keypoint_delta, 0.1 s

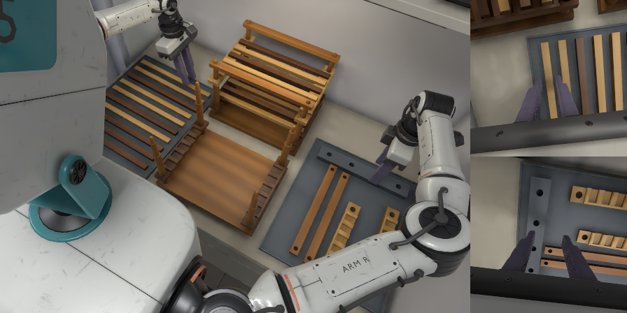R 410 749 409, 0 100 0, -49 0 -87, 53. L -123 794 767, 18 98 -11, -51 0 -86, 25. Base. Camera 846, 3 86 51, 100 -4 0

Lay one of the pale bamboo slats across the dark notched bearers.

R500500500 L502515499499500500499500499 B500500500
